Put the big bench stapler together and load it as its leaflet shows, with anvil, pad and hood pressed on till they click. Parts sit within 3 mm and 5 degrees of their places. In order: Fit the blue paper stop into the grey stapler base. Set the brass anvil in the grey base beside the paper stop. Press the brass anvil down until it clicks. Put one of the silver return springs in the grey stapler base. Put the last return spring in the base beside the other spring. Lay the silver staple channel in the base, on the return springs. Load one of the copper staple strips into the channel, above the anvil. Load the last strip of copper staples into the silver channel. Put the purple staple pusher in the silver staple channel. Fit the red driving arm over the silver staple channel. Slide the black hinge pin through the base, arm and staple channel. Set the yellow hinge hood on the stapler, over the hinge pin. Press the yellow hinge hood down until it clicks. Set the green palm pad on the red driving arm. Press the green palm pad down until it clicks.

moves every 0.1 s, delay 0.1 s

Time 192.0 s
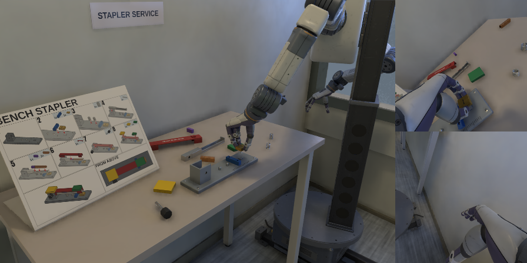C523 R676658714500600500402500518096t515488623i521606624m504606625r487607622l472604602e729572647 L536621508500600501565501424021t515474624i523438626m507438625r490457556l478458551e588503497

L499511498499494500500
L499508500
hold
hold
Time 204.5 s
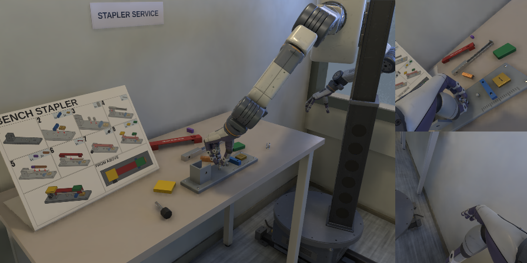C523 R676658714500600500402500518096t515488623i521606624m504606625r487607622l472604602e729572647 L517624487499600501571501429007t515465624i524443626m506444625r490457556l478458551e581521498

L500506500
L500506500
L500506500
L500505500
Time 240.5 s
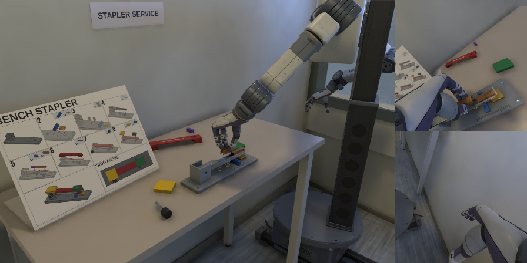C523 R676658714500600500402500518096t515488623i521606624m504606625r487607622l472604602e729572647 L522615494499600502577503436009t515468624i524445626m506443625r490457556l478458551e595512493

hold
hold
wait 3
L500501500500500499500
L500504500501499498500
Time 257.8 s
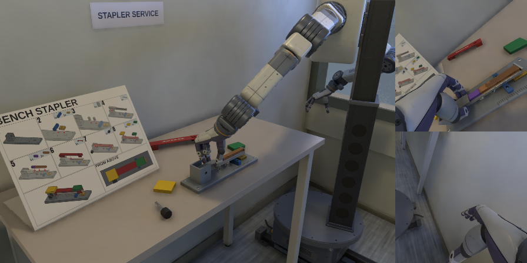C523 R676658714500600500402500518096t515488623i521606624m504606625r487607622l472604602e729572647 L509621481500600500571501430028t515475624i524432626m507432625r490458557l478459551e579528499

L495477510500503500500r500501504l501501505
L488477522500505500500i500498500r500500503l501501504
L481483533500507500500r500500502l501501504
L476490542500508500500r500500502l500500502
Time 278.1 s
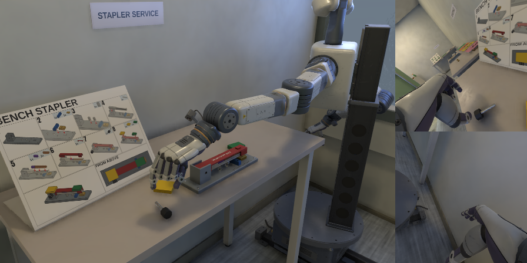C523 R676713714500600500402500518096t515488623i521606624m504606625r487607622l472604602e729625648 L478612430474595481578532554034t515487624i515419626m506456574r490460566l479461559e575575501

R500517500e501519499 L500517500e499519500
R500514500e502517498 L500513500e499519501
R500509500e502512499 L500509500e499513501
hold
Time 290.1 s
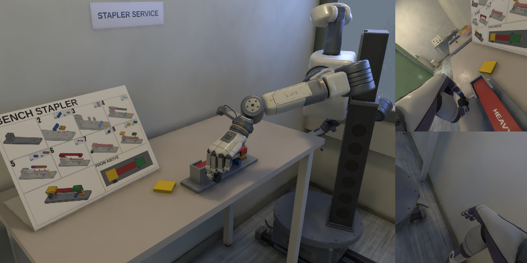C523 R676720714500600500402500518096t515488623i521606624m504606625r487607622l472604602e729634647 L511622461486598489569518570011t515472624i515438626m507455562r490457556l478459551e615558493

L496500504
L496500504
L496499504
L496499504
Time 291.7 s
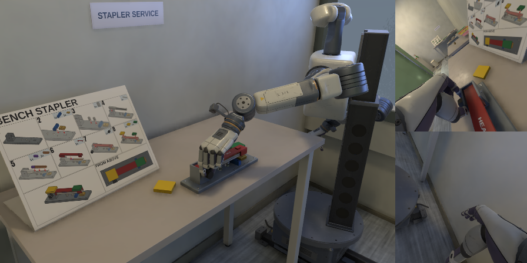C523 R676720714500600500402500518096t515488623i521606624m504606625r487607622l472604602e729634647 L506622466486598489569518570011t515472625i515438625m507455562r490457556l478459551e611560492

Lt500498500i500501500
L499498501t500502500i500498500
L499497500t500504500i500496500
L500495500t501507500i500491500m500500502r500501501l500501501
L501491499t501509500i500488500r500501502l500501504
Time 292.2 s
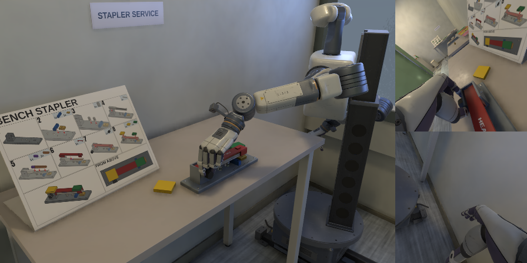C523 R676720714500600500402500518096t515488623i521606624m504606625r487607622l472604602e729634647 L505622466486598489569518570015t515475625i515436626m507455562r490457556l478459551e611560492

L502485498t501508499m500502507r500502506l500501503
L503481497i500497499m500502508r500501504l501501505
L504482497t500498500i500501500m500501507r501503504l501501504
L503487498t499496500i500502500m500500505r500502503l501501504
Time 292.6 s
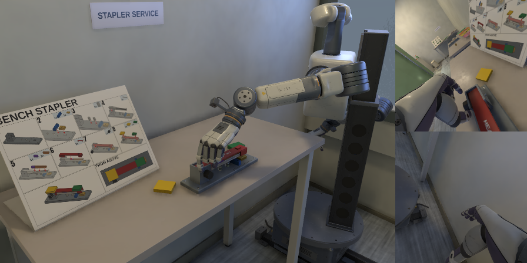C523 R676720714500600500402500518096t515488623i521606624m504606625r487607622l472604602e729634647 L506616466486598489569518570028t516484624i515425625m507457569r490459561l478460555e612559493

L501493499r500501503
L500496499
Lr500499502
hold
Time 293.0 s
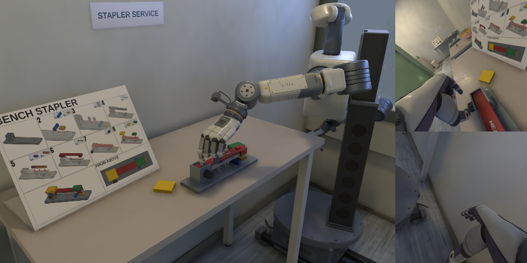C523 R676721714500600500402500518096t515488623i521606624m504606625r487607622l472604602e729634647 L507612465486598489569518570024t515480624i515426625m507457574r490461564l479461559e613558493

hold
Lt500500501i500499501m499500501
Lt500507502i501491502m499499512
Lt500519501i503480501m498487533
Lt500527499i506474499m498456547r500500501
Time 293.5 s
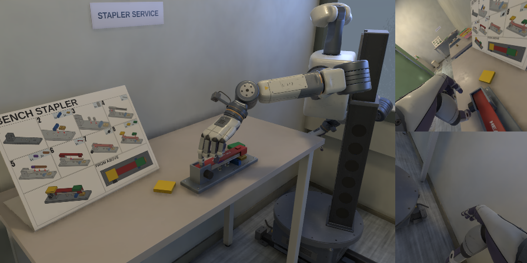C523 R676721714500600500402500518096t515488623i521606624m504606625r487607622l472604602e729634647 L507612465486598489569518570031t515484626i516420627m506457582r490460565l479461559e613558493

Lt501524497i506479497m500443536
Li505488497m502453515
Lm502475501
Lm501491499
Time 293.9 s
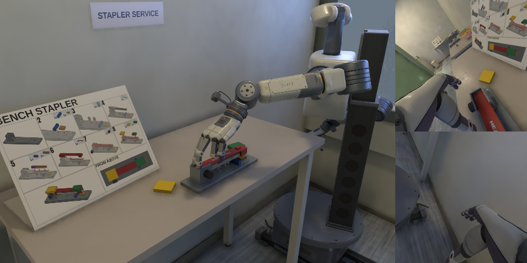C523 R676720714500600500402500518096t515488623i521606624m504606625r487607622l472604602e729634647 L507612465486598489569518570096t515511623i523395624m506399626r490460566l479461559e613558493

hold
Lt499494501i501504501m500504500
L496500500500498500500t499490501i501510501m500511500
L490499500501496500500t500491501i500509501m500505500
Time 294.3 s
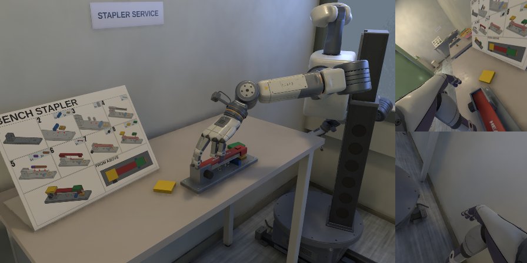C523 R676721714500600500402500518096t515488623i521606624m504606625r487607622l472604602e729634647 L507612465486598489569518570096t515508624i524397625m506397625r490460566l479461559e613558493

L481500500502492499500i500506500m500505500
L473500499503488498500t500495501i500502501
L463500499504484498500t500499500i500501500m500503500
L456500499505481498500
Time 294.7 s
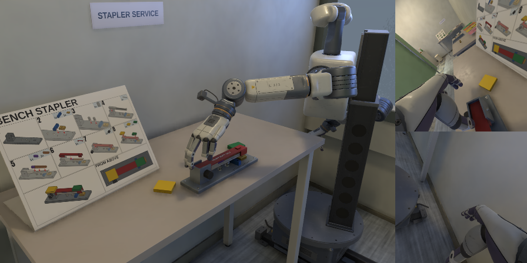C523 R676721714500600500402500518096t515488623i521606624m504606625r487607622l472604602e729634647 L498612465489599491559514579081t515500625i524405626m506404625r490460566l479461559e604562493

L456502499505481497500
L461506498505482497500
L465510498504482496500
L470516500504483496500
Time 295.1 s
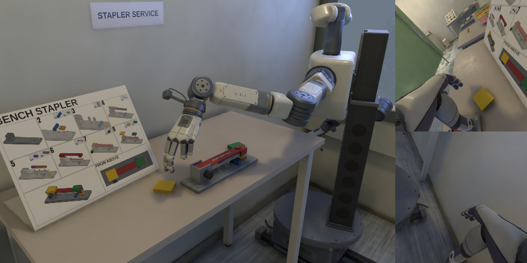C523 R676720714500600500402500518096t515488623i521606624m504606625r487607622l472604602e729634647 L482613464494600497537505593081t515501624i524405625m506405625r490460566l479461559e577583500

L475517503502487496500
L487514501500491498500
L495511499499495499500
L499508498
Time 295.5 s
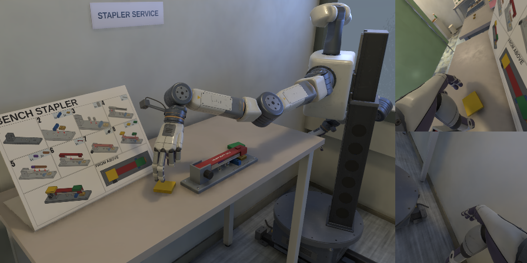C523 R676721714500600500402500518096t515488623i521606624m504606625r487607622l472604602e729634647 L474620465500600501521500598081t515501624i524405625m506405625r490460566l479461559e556591517

L499504499
hold
hold
hold
hold
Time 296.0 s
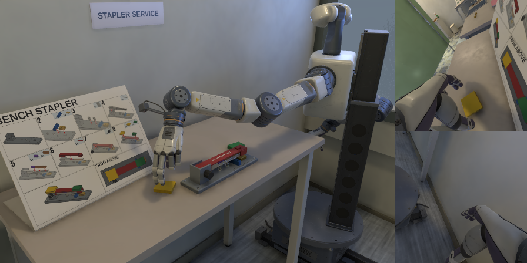C523 R676721714500600500402500518096t515488623i521606624m504606625r487607622l472604602e729634647 L473622465500600500520500598081t515501624i524405625m506405625r490460566l479461559e555592518

L500504499t500494500i500506500m500505500
L500508499
L500514499t500494500i500506500m500505500
L500517499t500495500i500506500m500505500
L500518500t500495500i500506500m500505500
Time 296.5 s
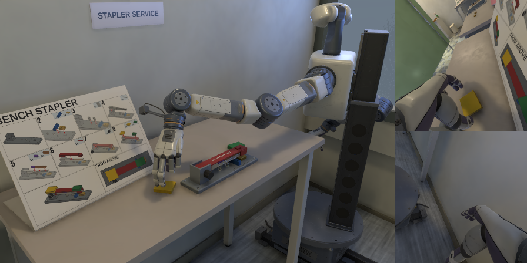C523 R676721714500600500402500518096t515488623i521606624m504606625r487607622l472604602e729634647 L473625464500600500520500598070t515495624i524411625m506409625r490460566l479461559e555593518

L500515500t500495500i500506500m500505500
L500511500t500495500i500505500m500505500
L500506500t500495500i500505500m500505500
L500503500t500496500i500505500m500505500
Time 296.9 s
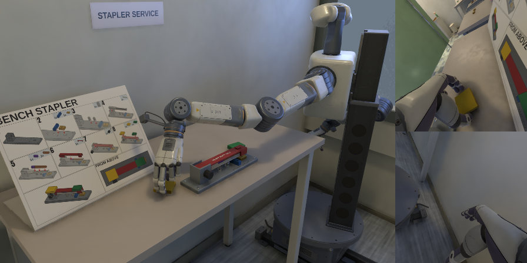C523 R676720714500600500402500518096t515488623i521606624m504606625r487607622l472604602e729634647 L473631464500600499520501598057t515489624i524419625m506416625r490460566l479461559e556596517

Lt500496500i500505500m500505500
Lt500501500i500499500m500505500
Li500499500m500505500
Lt500499500i500501500m501500500
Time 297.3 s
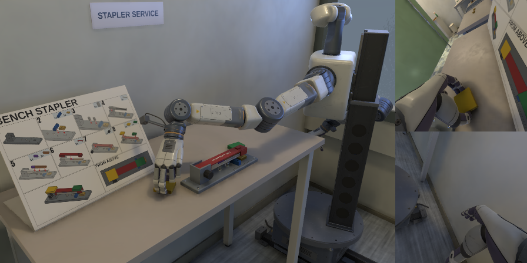C523 R676721714500600500402500518096t515488623i521606624m504606625r487607622l472604602e729634647 L473632464500600500520501598050t515487624i524422625m506422625r490460566l479461559e557596517

Lt500492500i500504500m500501500r500500499
Lt501486499i499506500m500504499r500500497l501500498
Lt501484498i499507499m500507498
Lt501486498r500500497l501500497
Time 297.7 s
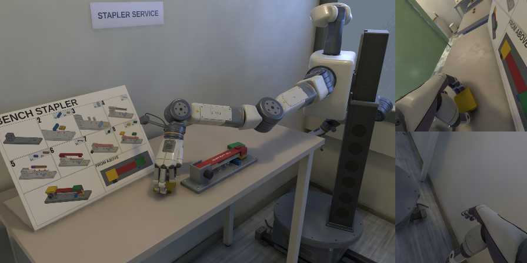C523 R676721714500600500402500518096t515488623i521606624m504606625r487607622l472604602e729634647 L473632464500600500520500598048t515486624i524423625m506422626r490460565l479461559e557596517

Lt501485498i500509499m500508498r500500497
Lr500500497l501500497
L500497500r500500497
L500491500501501500500
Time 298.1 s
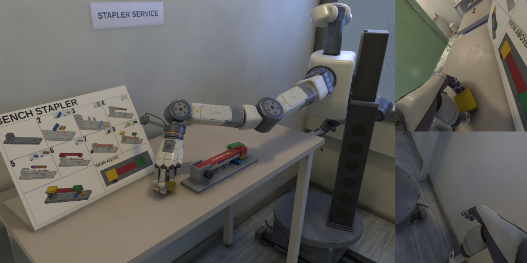C523 R676721714500600500402500518096t515488623i521606624m504606625r487607622l472604602e729634647 L473632464500600500520500598047t515485624i524423625m506423625r490460561l479461555e557596517

L500486500501505500500r500499497l500500498
L501484500500512500500
L501482500500519500500
L502480500500525500500r499499499l500499499
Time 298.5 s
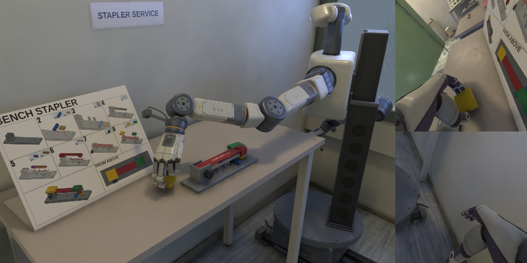C523 R676721714500600500402500518096t515488623i521606624m504606625r487607622l472604602e729634647 L474627464500600500531500595047t515485624i524423626m507423625r491460558l479461553e558595516

L503476500500529501500
L504474501500531501500
L506474502501532501500r500499499l500499499
L509475502501533500500
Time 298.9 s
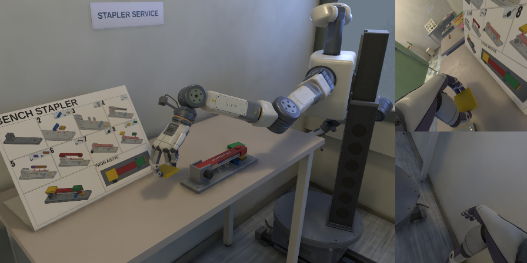C523 R676720714500600500402500518096t515488623i521606624m504606625r487607622l472604602e729634647 L475617465500600500566500575047t515485624i524423626m507423625r490459557l479460552e567592507

L512477502500533500500
L515479503500532501500r500498499l500499500
L518481505501533500500
L520484506501533500500e524470488
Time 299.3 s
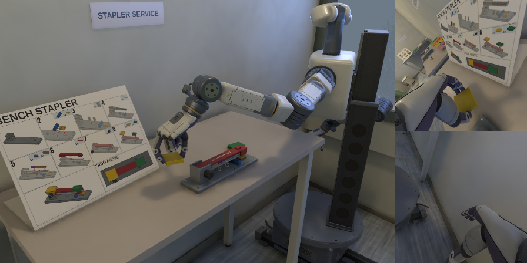C523 R676720714500600500402500518096t515488623i521606624m504606625r487607622l472604602e729634647 L480608466500600500593500537047t515485624i524423626m507423625r490457556l478459551e575586501

L522489506501533500500e522471490
L525492505501532501500e520479492
L526496506501532501500
L526501506501532500500
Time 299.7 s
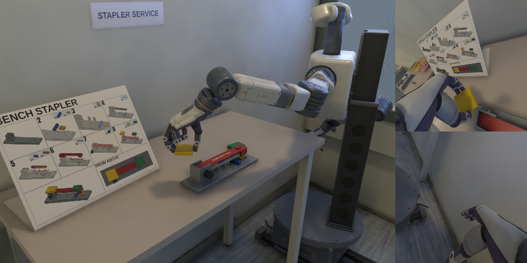C523 R676721714500600500402500518096t515488623i521606624m504606625r487607622l472604602e729634647 L489603469499600501600501491047t515485624i524423626m507423625r490457556l478458551e584575497

L524506505501532500500
L520513505501531500500
L514516504500528500500
L508515502500522500500
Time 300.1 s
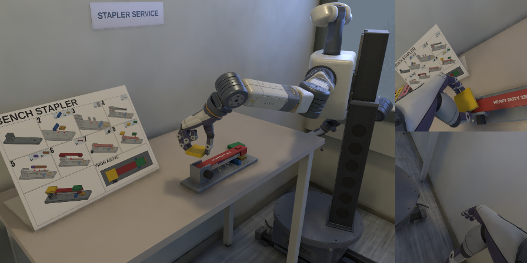C523 R676721714500600500402500518096t515488623i521606624m504606625r487607622l472604602e729634648 L498606471499600502586502449047t515485624i524423626m507423625r490457556l478458551e585576496

L504515501500517499500
L502514501500512499500
L500511502500508499500
L501508501499504499500
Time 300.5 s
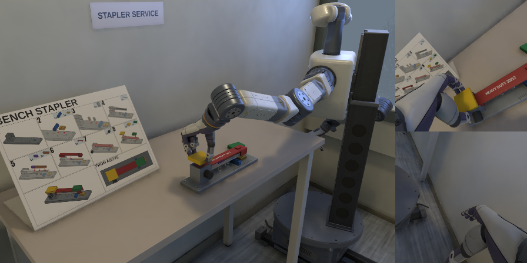C523 R676720714500600500402500518096t515488623i521606624m504606625r487607622l472604602e729634648 L500612471499600502573502431047t515485624i524423626m507423625r490457556l478458551e574583501

L501505501
hold
hold
hold
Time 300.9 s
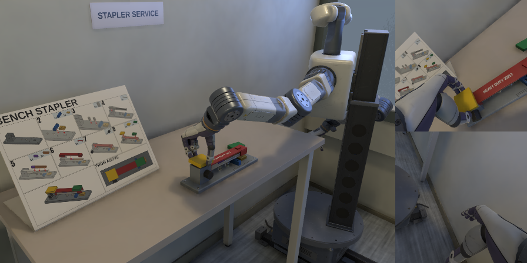C523 R676720714500600500402500518096t515488623i521606624m504606625r487607622l472604602e729634648 L500613471500600501571501430047t515485624i524423626m507423625r490457556l478458551e574584502

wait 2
L499501500
L499501500501500499500
L498501501
L499503501
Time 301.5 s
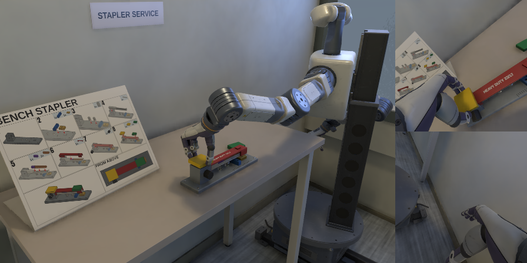C523 R676720714500600500402500518096t515488623i521606624m504606625r487607622l472604602e729634648 L500614471500600502571501430047t515485624i524423626m507423625r490457556l478458551e572584503

L500505500
L500505499500499500500
L500505500
L500505500
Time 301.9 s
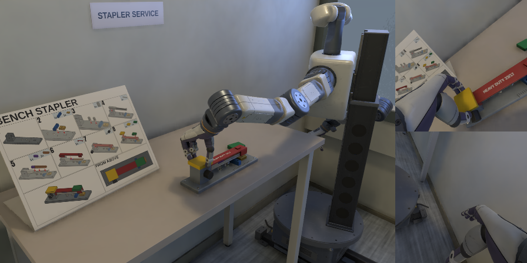C523 R676720714500600500402500518096t515488623i521606624m504606625r487607622l472604602e729634648 L499615471501600502572501430047t515485624i524423626m507423625r490457556l478458551e572584503

L500500500
Lt503485498
hold
hold
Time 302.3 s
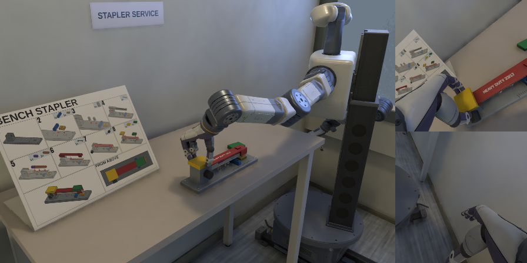C523 R676721714500600500402500518096t515488623i521606624m504606625r487607622l472604602e729634648 L499615471501600502572501430047t515485624i524423626m507423625r490457556l478458551e573585502

hold
hold
L500498500
L500496500
hold
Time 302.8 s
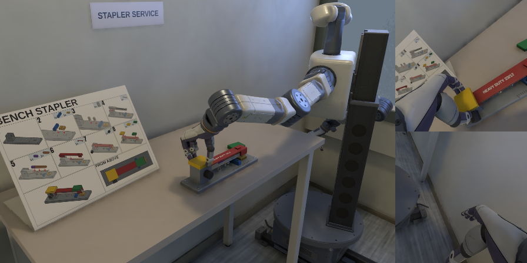C523 R676721714500600500402500518096t515488623i521606624m504606625r487607622l472604602e729634647 L499615471501600502572501430047t516485625i524423626m507423625r490457556l478458551e573585502

L500500500
hold
L499501500
hold
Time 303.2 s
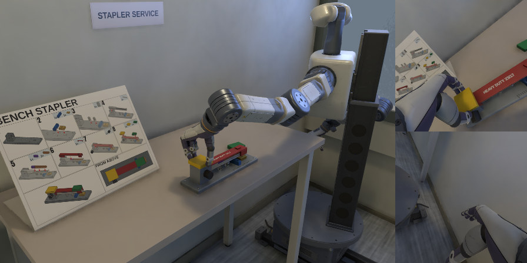C523 R676720714500600500402500518096t515488623i521606624m504606625r487607622l472604602e729634648 L499615471501600502572501430047t516485625i524423626m507423625r490457556l478458551e572584503

L500500500
hold
hold
L500501499500501500500
L500501499500502499500
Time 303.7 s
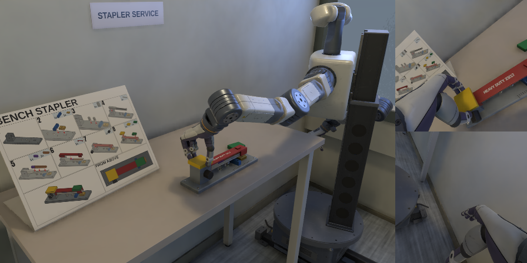C523 R676720714500600500402500518096t515488623i521606624m504606625r487607622l472604602e729634648 L499615471501600502572501430047t516485625i524423626m507423625r490457556l478458551e572584503

L500501500
L500502501500501499500
L501504500500501499500
L500505500t500485498m499507499
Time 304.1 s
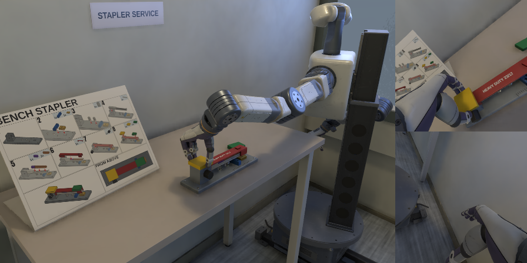C523 R676721714500600500402500518096t515488623i521606624m504606625r487607622l472604602e729634648 L500615471502600502570500429047t516485625i524423626m507423625r490457556l478458551e569583505

L500504500
hold
L500500500
hold
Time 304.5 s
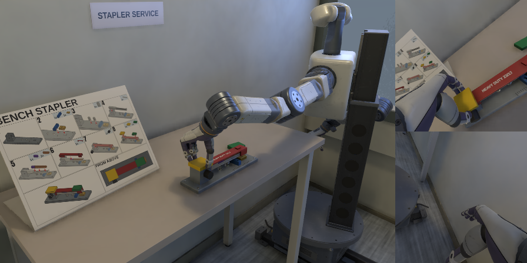C523 R676721714500600500402500518096t515488623i521606624m504606625r487607622l472604602e729634647 L500616471502600503570500428047t516485625i524423626m506423625r490457556l478458551e569583505

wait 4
L500500499t500490499i499505499m500504499
L500499499t500498500i500501500m500501500
Lt500502500i500499500m500499500
L500498500t500504500i500497500m500497500
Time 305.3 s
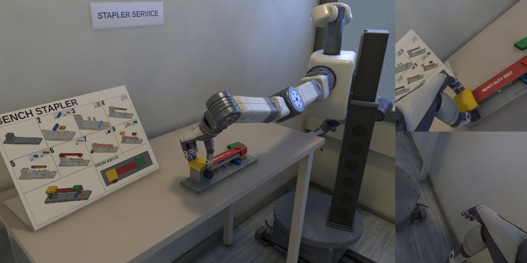C523 R676721714500600500402500518096t515488623i521606624m504606625r487607622l472604602e729634647 L500616471502600503570500428048t516486625i524423626m506423625r490457556l478458551e568583505

L500496500t500506500i500492500m500493500r500501501l500500501
L501494500t500506500i500491500m500492500r500502504l501502503
L503494497499500501500t499503500i500495500m500495500r500501503l500501503
L506493495497500502500r500502506l501502505
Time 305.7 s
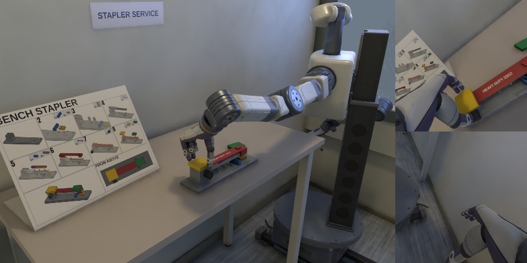C523 R676720714500600500402500518096t515488623i521606624m504606625r487607622l472604602e729634648 L500615471502600503570500428061t516492625i524415626m506416626r490458557l478459552e568582506

L512494490r500500504l500500503
L517497485r500500504l500500503
L516500485r500500502l500500502
L511503489r500500502
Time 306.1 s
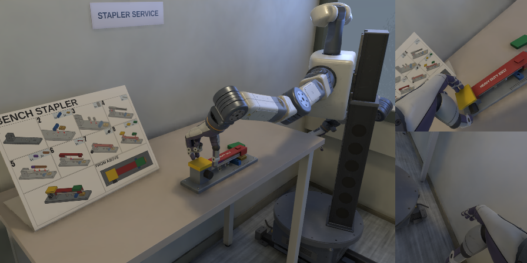C523 R676720714500600500402500518096t515488623i521606624m504606625r487607622l472604602e729634647 L504612467500600500570500428064t515493625i524414626m506414626r490459563l478460557e573583502

L506506495
L502507499r500501502l501500501
L501509500r500501501
L500512499m501500500e508502495
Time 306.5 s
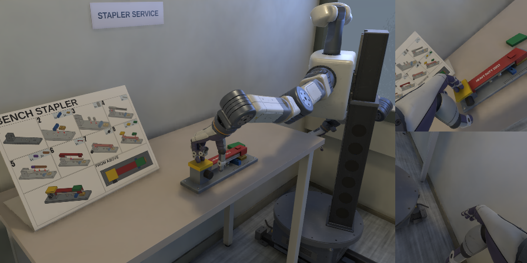C523 R676721714500600500402500518096t515488623i521606624m504606625r487607622l472604602e729634647 L507614464500600500570501428064t515493625i524414626m505414625r490459565l478460559e575582501

L500516499l500501501e508500495
L499519499m502500501e506499496
L498519499e503500499
Li502502500
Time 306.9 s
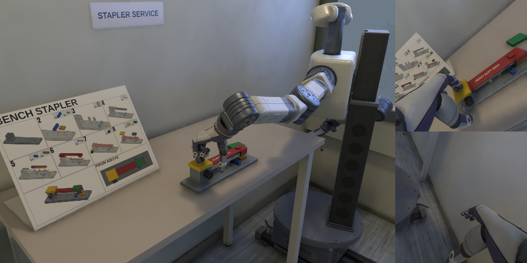C523 R677721714499600500402499518096t515488623i521606624m504606625r487607622l472604602e729634648 L508614465497600502570503429064t515493625i522413625m506414624r490460566l479461560e578581499

hold
Lm501500502
Li502502501
L498514498497500495500t500502499i503499501m501496502
L499508499497498495500t500502500m501495503e510492495
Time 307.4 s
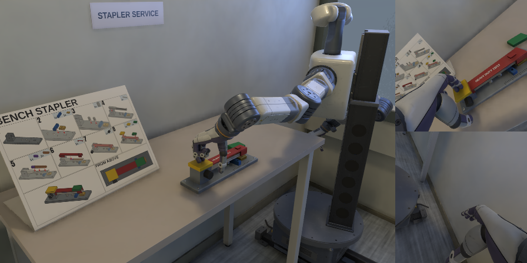C523 R677721714499600500402499518096t515488623i521606624m504606625r487607622l472604602e729634648 L507615465496600503570505429064t515493625i523413625m506414624r490460566l479461560e579581499

L499498502497494495500t500502500i503498501e522479491
L502486506498490496500m500495502
L506479518499491498500i499499500m499496501
L514479533m499500499
